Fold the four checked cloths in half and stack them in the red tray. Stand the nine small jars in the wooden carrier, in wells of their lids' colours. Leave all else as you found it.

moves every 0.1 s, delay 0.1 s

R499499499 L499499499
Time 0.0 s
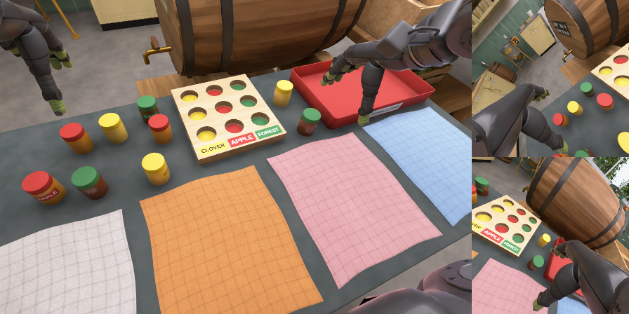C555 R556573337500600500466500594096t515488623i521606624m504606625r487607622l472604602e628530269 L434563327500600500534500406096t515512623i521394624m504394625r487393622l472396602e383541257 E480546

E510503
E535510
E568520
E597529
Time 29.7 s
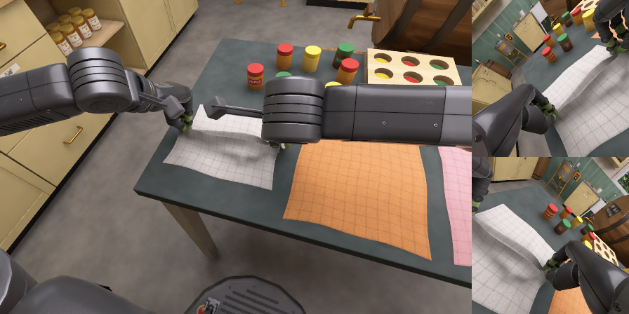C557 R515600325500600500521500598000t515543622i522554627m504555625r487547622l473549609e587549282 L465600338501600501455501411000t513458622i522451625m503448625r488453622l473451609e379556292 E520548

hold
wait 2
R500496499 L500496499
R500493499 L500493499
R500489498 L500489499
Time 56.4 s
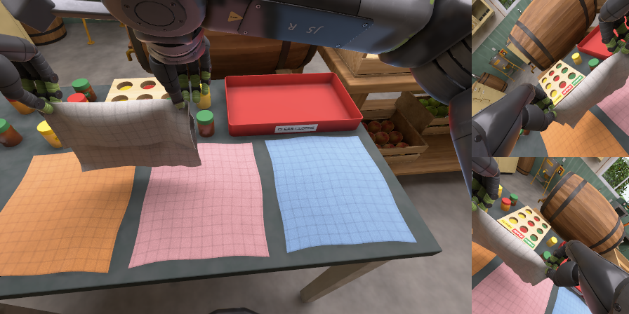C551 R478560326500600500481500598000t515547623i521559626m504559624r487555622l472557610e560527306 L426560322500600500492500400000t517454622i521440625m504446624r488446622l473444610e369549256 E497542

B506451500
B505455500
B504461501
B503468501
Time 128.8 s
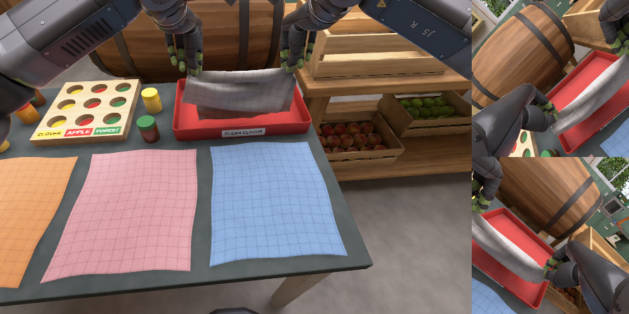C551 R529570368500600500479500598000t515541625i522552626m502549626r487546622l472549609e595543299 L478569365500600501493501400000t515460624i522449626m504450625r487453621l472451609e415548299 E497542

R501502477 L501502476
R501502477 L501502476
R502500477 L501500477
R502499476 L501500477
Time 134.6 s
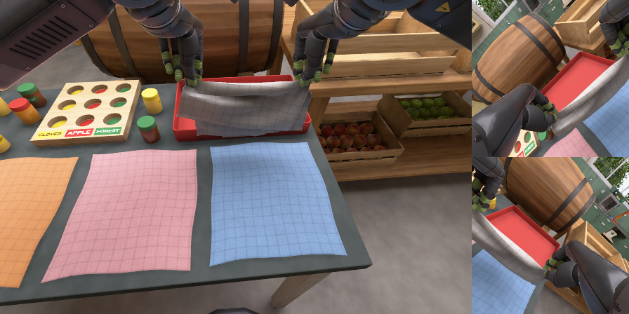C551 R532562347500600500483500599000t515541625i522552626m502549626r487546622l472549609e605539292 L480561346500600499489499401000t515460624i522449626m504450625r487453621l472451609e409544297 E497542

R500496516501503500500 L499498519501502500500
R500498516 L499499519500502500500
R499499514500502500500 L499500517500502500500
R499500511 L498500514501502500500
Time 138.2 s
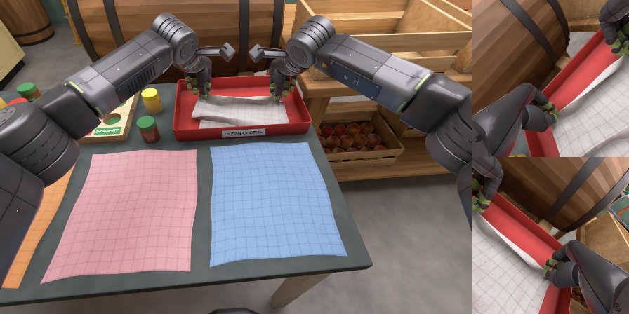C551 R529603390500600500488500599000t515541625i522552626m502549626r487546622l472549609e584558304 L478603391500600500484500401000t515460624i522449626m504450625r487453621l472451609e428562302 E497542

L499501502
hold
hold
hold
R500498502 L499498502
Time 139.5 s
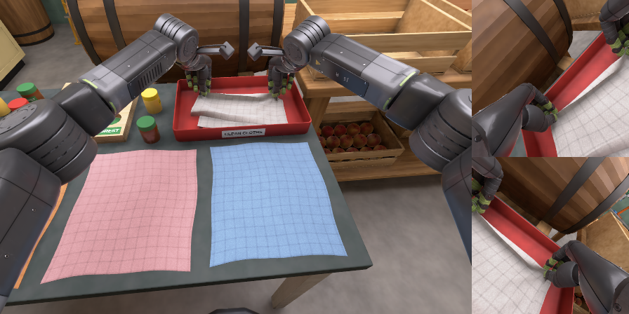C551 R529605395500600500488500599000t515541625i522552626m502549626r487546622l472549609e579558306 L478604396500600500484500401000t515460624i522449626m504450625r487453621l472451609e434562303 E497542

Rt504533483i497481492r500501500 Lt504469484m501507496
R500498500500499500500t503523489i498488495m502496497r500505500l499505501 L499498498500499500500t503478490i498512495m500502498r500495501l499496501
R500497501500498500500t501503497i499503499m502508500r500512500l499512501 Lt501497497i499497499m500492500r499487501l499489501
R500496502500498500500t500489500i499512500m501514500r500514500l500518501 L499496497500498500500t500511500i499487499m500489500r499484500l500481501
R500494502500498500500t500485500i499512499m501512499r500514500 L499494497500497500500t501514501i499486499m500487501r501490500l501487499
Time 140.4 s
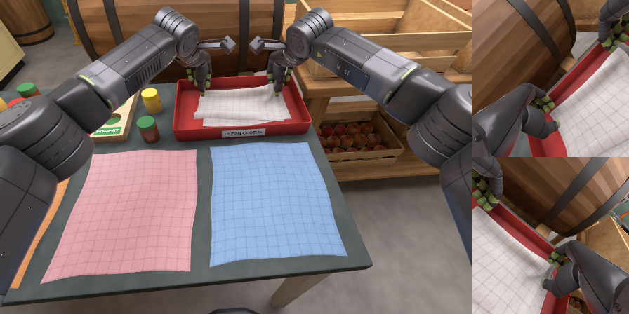C551 R529601396500600500485500599026t515526624i521567625m504567625r487566622l473568609e578557306 L477601395500600500488500401025t515473624i521433625m504434625r487434622l472432609e434560303 E497542

R499484494m500499500 L500484494i500501500
R500487490i500499500 L499487490
R500491486 L499491486
R499495483 L499495483e484499497
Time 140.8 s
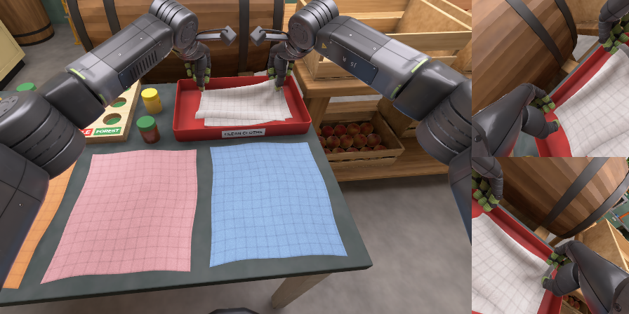C551 R529596394500600500484500599023t515528624i521566625m504566625r487566622l473568609e579554306 L477596393500600500488500401024t515472624i521434625m504434625r487434622l473432609e431558303 E497542

R499496483 L499496482
R499496483 L499496482
R499496483 L499497483
R499497484 L499497485
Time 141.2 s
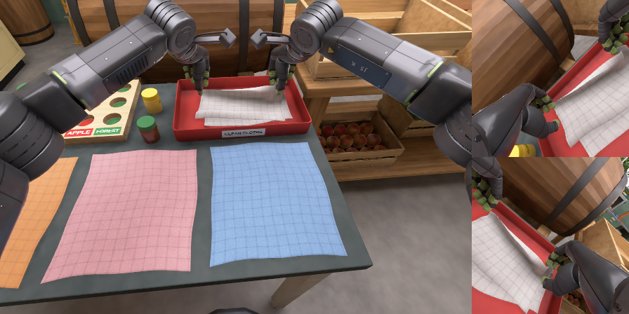C551 R529595387500600500484500599023t515528624i521566625m504566625r487566622l473568609e586554304 L477594385500600500488500401024t515472624i521434625m504434625r487434622l473432609e423558302 E497542

R499497487 L499497487
R499497490 L499497490
R500497493 L500498493
R500498496
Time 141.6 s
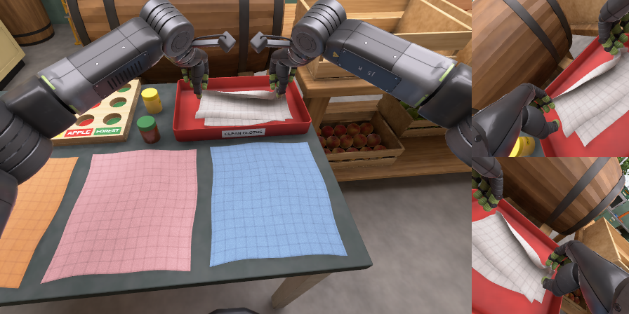C551 R528594383500600500484500599023t515528624i521566625m504566625r487566622l473568609e589554303 L477594382500600500488500401024t515472624i521434625m504434625r487434622l473432609e420559301 E497542

L500499497
hold
hold
hold
R500501501
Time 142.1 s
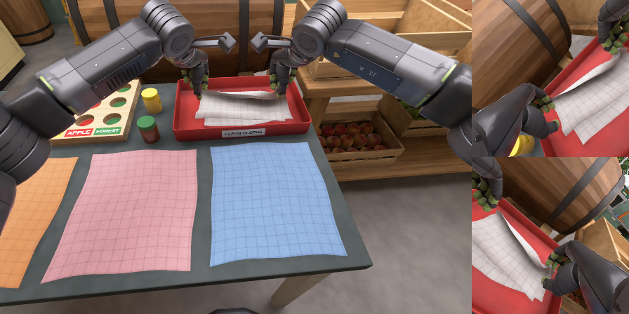C551 R528594382500600500484500599023t515528624i521566625m504566625r487566622l473568609e589554303 L477594381500600500488500401024t515472624i521434625m504434625r487434622l473432609e420559301 E497542

R500503504
R499505508
R499506512
R499507513
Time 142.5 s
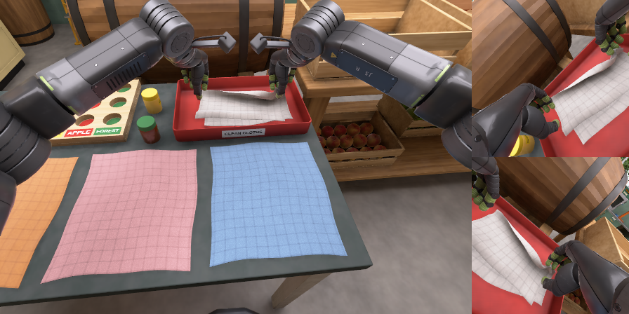C551 R528596386500600500484500599023t515528624i521566625m504566625r487566622l473568609e586555304 L477594381500600500488500401024t515472624i521434625m504434625r487434622l473432609e420559301 E497542

R499508513
R500508513
R500508512
R500509511
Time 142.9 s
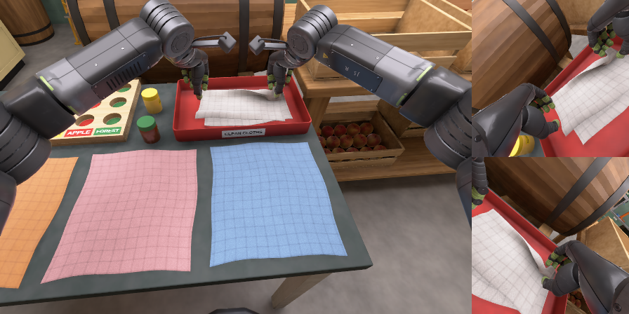C551 R528599391500600499484501599023t515528624i521566625m504566625r487566622l473568609e583556305 L477594381500600500488500401024t515472624i521434625m504434625r487434622l473432609e420559301 E497542

R499510510
R499509508
R499508507
R499505505
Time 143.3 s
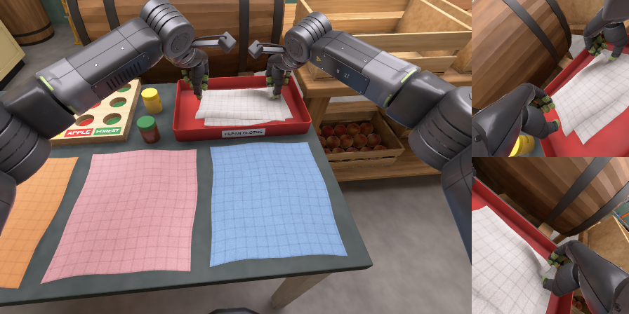C551 R528604395500600499484501599023t515528624i521566625m504566625r487566622l473568609e579558306 L477594381500600500488500401024t515472624i521434625m504434625r487434622l473432609e420559301 E497542

R500503503
R500501500
hold
hold
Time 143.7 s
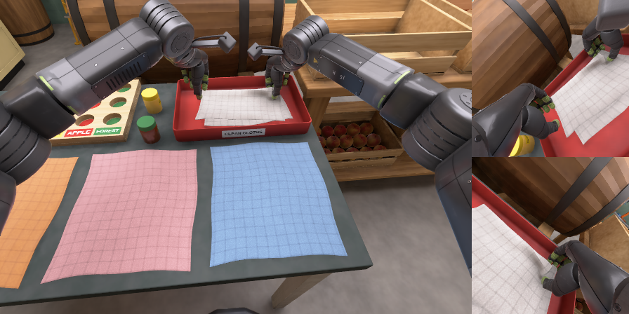C551 R528605396500600500484500599023t515528624i521566625m504566625r487566622l473568609e577559307 L477594381500600500488500401024t515472624i521434625m504434625r487434622l473432609e420559301 E497542

hold
Ri500494500m500509500
hold
Ri500494500m500509500
Ri500494500
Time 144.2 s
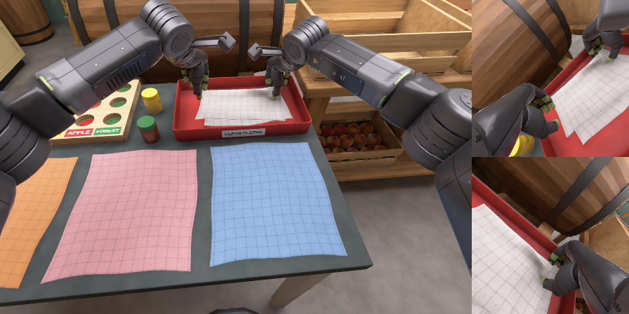C551 R528605396500600500484500599024t515528624i521561625m504572625r487566622l473568609e577559307 L477594381500600500488500401024t515472624i521434625m504434625r487434622l473432609e420559301 E497542

Ri500495500
Ri500497500
hold
hold
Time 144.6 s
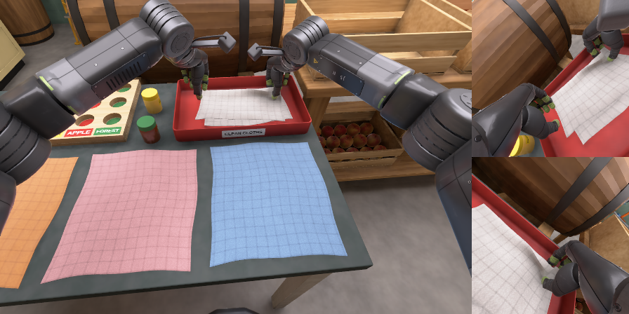C551 R528605396500600500484500599023t515528624i521556625m504577625r487566622l473568609e577559307 L477594381500600500488500401024t515472624i521434625m504434625r487434622l473432609e420559301 E497542

hold
R500497500 L499499498500500499500t500495500i500505500m500505500r500506500l500505500
R500495501 L499500496
R499492502 L499501495500499498500t500495500i500505500m500505500r500506500l500505500
R499490503 L499502493499498497500t500495500i500505500m500505500r500504500l500505500
R500487504 L499502491499498496500t500496500i500504500m500504500
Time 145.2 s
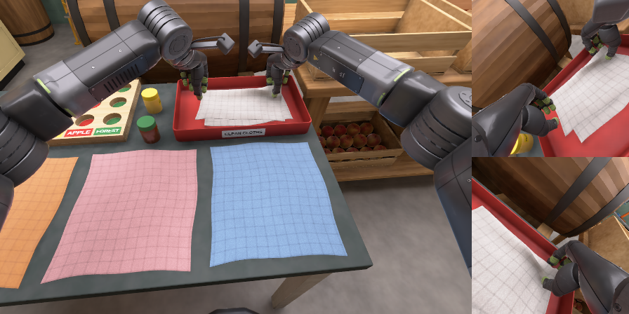C551 R528603398500600500484500599023t515528624i521556625m504577625r487566622l473568609e575557307 L477595380503600499490499401012t515467624i521440625m504440625r487441622l472438609e418560300 E497542

R501486504 L499503490499498496500t500493498i500504499m500502499
R501485503 L499504489499497496500t499498500i500501500m500501500
R502485502 L499504489498497496500t500493498i500504499m500502499
R504485499501499500500 L499504489498497495500t501486495i499508498m500504499
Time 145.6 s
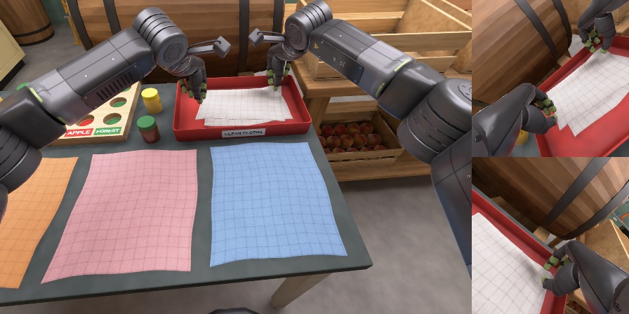C551 R528598399500600500484500599023t515528624i521556625m504577625r487566622l473568609e574555308 L477596376508600498493498400004t515462624i521443625m504442625r487442622l472440609e415562299 E497542

R507486496 L500504490499498495500t500502500i500499500m500500501
R509488492500499500500 L500507490499498496500t500506502i500497501m500499501
R508489491500498500500 L500508491499498496500
R507491491 L500510494t500503501
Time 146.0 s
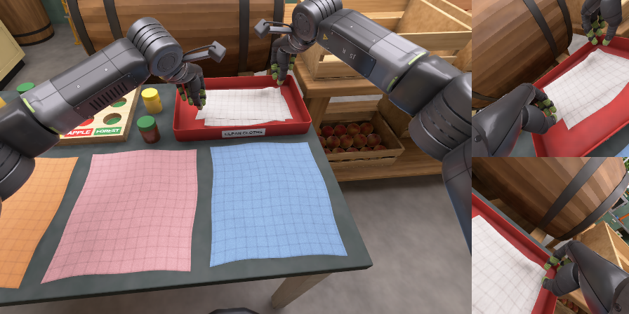C551 R531594398500600500483500598023t515528624i521556625m504577625r487566622l473568609e577553307 L477599372514599496496497400003t515462624i521444625m504443625r487442622l472440609e412565297 E497542

R506492492500499500500 L499510497
R505494494 L499507498
R504495496500499500500 L499505499
L500502499
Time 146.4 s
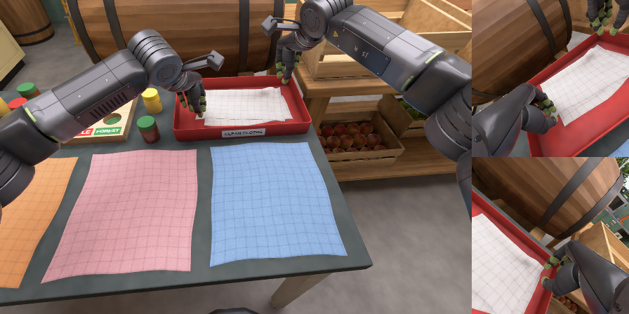C551 R533591396500600500481500598023t515528624i521556625m504577625r487566622l473568609e581552306 L477603371515599496496496400005t515463624i521443625m504443625r487442622l472440609e410568296 E497542

R500498498
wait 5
L500498499
hold
hold
hold
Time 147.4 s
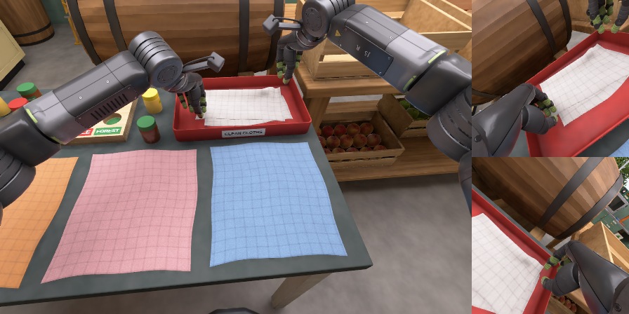C551 R534591395500600500481500598023t515528624i521556625m504577625r487566622l473568609e582552306 L477603371515599496496496400005t515463624i521443625m504443625r487442622l472440609e410568296 E497542

L500503499
L500507499
L500509499e500502500
L499507499
L499504499
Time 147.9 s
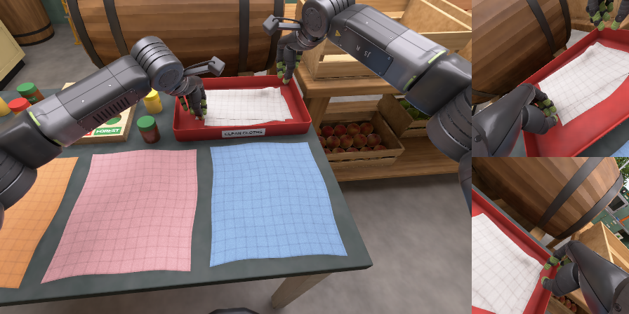C551 R534591395500600500481500598023t515528624i521556625m504577625r487566622l473568609e582552306 L477606371515599496496496400005t515463624i521443625m504443625r487442622l472440609e410569296 E497542

L500503499
L501501498
L501500496
L501499494
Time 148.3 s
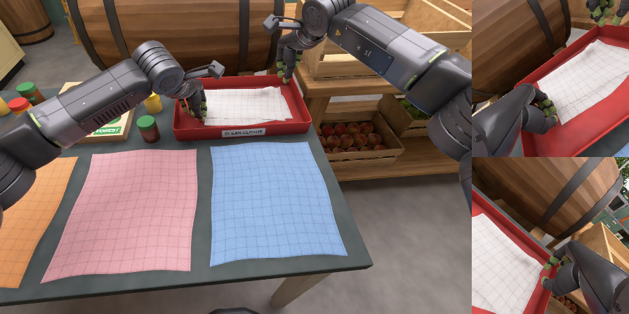C551 R534591395500600500481500598023t515528624i521556625m504577625r487566622l473568609e582552305 L477607371515599496496497400005t515463624i521443625m504443625r487442622l472440609e410569295 E497542

L502499494
L503499493
L503499493m500499500
L503499493
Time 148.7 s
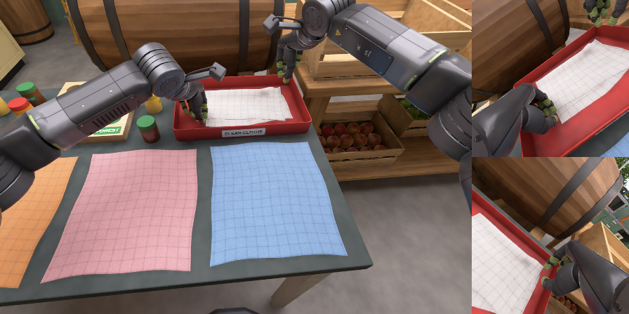C551 R534591395500600500481500598023t515528624i521556625m504577625r487566622l473568609e582552305 L478607369515599496496497400005t515463624i521443625m504443625r487442622l472440609e409570295 E497542

L503499493
L502499494
L501499495
hold
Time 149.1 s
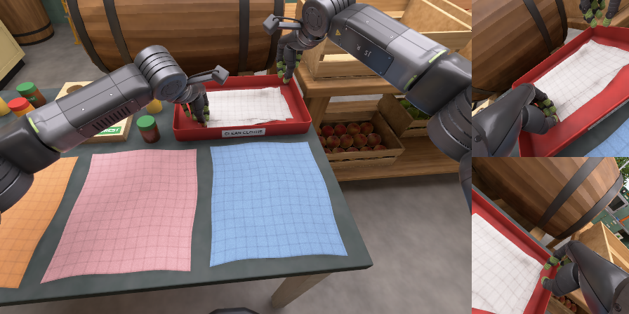C551 R534591395500600500481500598023t515528624i521556625m504577625r487566622l473568609e582552305 L479607367515599496496497400005t515463624i521443625m504443625r487442622l472440609e409570295 E497542

hold
hold
L501494499500499500500
L502490499500498500500m501500501
L504490498501494501500
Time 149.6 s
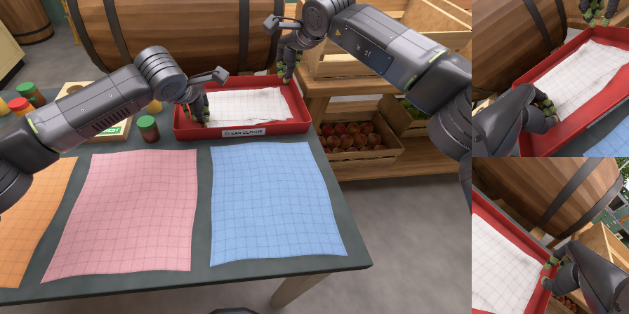C551 R534591395500600500481500598023t515528624i521556625m504577625r487566622l473568609e582552305 L479607366515599496497496400005t515463624i521443625m504443625r487442622l472440609e409570295 E497542

L506494497501491502500m500501500
L507497497501490502500
L507498498501489503500
L507499497502489503500
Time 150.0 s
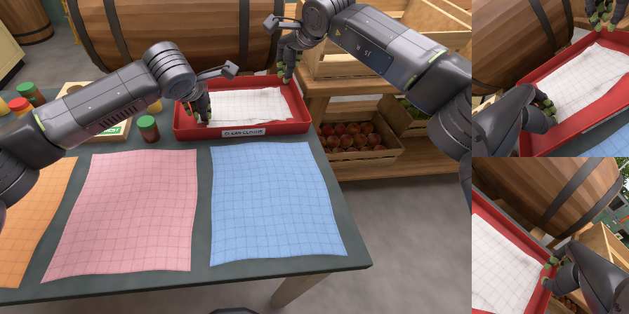C551 R534591395500600500481500598023t515528624i521556625m504577625r487566622l473568609e582552306 L481604366514599499509498400005t515463624i521443625m504443625r487442622l472440609e413568297 E497542

L507499497502490503500
L506499497501492502500
L504498498500493501500
L502499499500496501500
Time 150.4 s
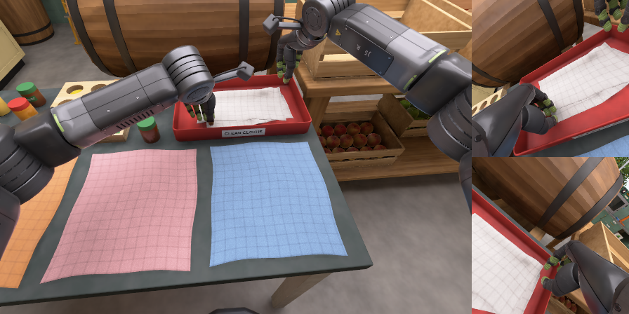C551 R534591395500600500481500598023t515528624i521556625m504577625r487566622l473568609e582552305 L484604365510599502521500402005t515463624i521443625m504443625r487442622l472440609e417568298 E497542

hold
hold
hold
Li500494500m500493499r500493500l500490501
Li499494500l500488501
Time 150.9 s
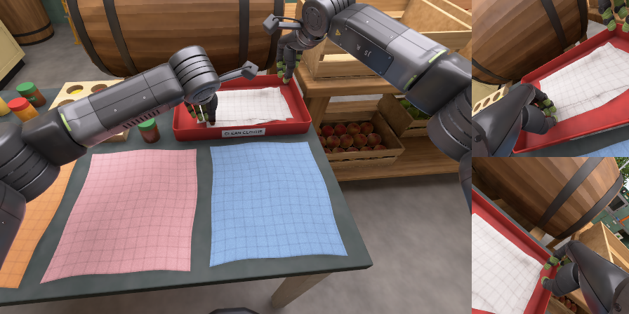C551 R534591395500600500481500598023t515528624i521556625m504577625r487566622l473568609e582552305 L484604365509600502525500403005t515463624i521443625m504443625r487442622l472440609e419568299 E497542

Li499486502m500489503l500488501
Li500486502m500487504l501488500
Li500486501m500486503l500489499
Li501486500m500486502l500492499
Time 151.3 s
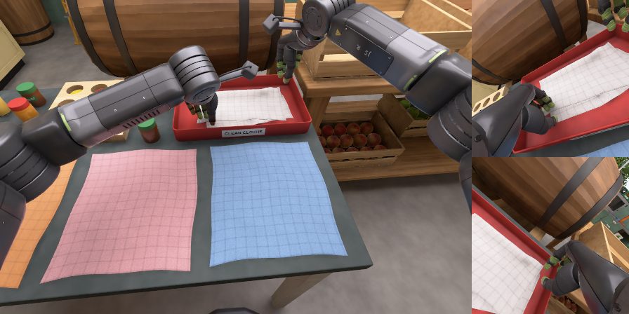C551 R534591395500600500481500598023t515528624i521556625m504577625r487566622l473568609e582552305 L484604365509600502525500403020t515463624i520427627m504429628r487435622l473423611e418568299 E497542

Li501486500m500486502l500496499
Li501486499m500486501
Li501486498m500486500
Li500486497m500485499
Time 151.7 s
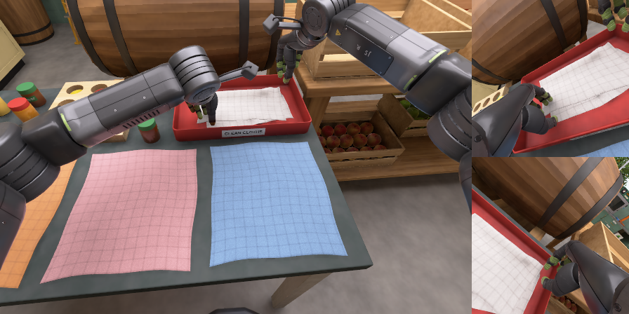C551 R534591395500600500481500598023t515528624i521556625m504577625r487566622l473568609e582552305 L484604365509600502525500403038t515463624i521410627m504411630r487435622l473418609e418568299 E497542

Li500486497m500485498
Li501487496m500486497
Li501487495m500486496
L499500499i501490496m500487496
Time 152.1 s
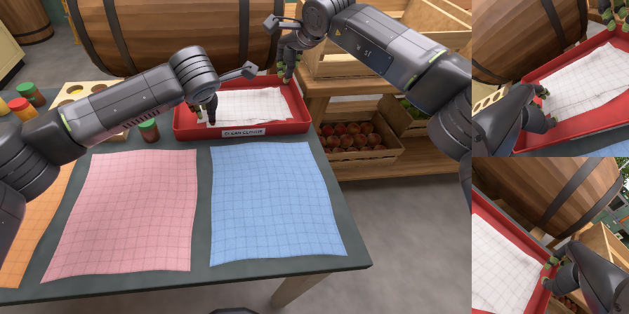C551 R534591395500600500481500598023t515528624i521556625m504577625r487566622l473568609e582552305 L484604365509600502525500403056t515463624i522392623m504392628r487435622l473417609e418568299 E497542

L499502500m500488495
L499503501i500497499m500491496
L500502501i500497499
L500501501
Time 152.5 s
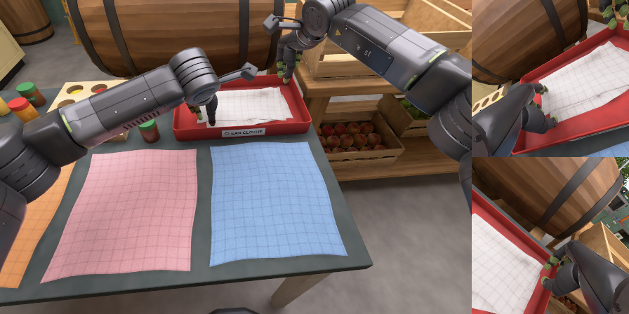C551 R534591395500600500481500598023t515528624i521556625m504577625r487566622l473568609e582552305 L484606366509600502525500403068t515463624i523384619m504378622r487435622l473417609e418569299 E497542

Li500497498e501497500
Li500498499
hold
hold
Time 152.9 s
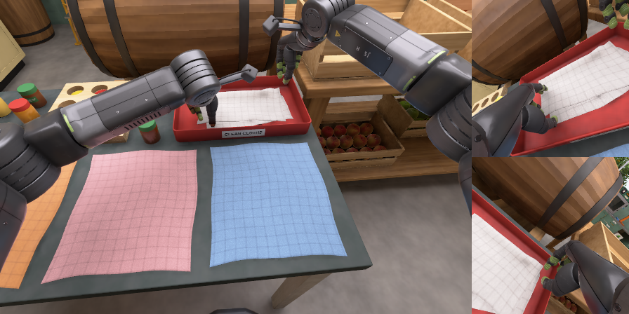C551 R534591396500600500481500598023t515528624i521556625m504577625r487566622l473568609e582552306 L484606367509600502525500403070t515463624i523380617m504377622r487435622l473417609e419568299 E497542

hold
hold
L500501499
L500504498
L500505498
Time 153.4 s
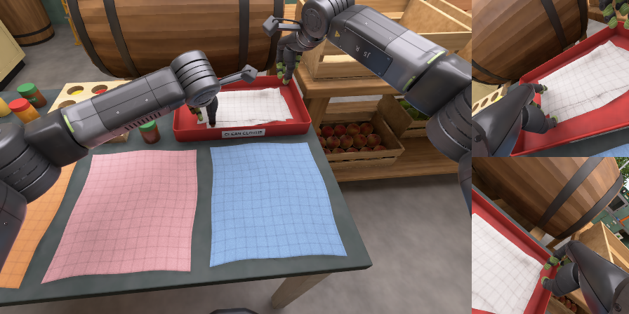C551 R534591396500600500481500598023t515528624i521556625m504577625r487566622l473568609e581552306 L484607367509600502525500403070t515463624i523380617m504377622r487435622l473417609e419568299 E497542

L499503499
hold
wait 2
Lm500487493r500512496
Lr500512495
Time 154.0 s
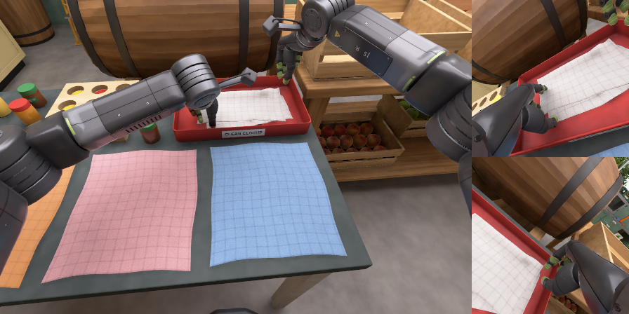C551 R534591396500600500481500598023t515528624i521556625m504577625r487566622l473568609e581552306 L484608367509600502525500403070t515463624i523380617m504377622r487435622l473417609e419569299 E497542

Lr501512495
Lm501494497r502511494
Lr502511493
Lm500496498r501511493
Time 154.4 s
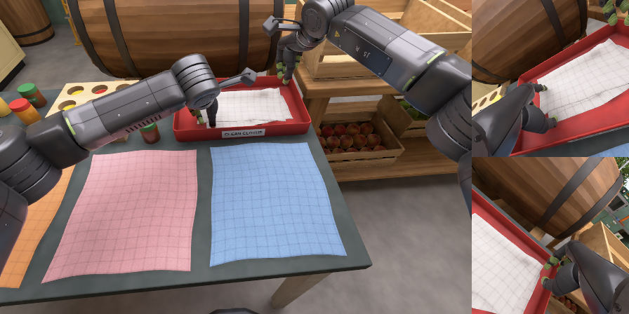C551 R534591396500600500481500598023t515528624i521556625m504577625r487566622l473568609e581552306 L484608367509600502525500403077t515463624i523380617m504363615r488450616l473417609e419569299 E497542

Lm500497498r501509493
Lr500506494
Lm500498499r500503495
Lr500502496
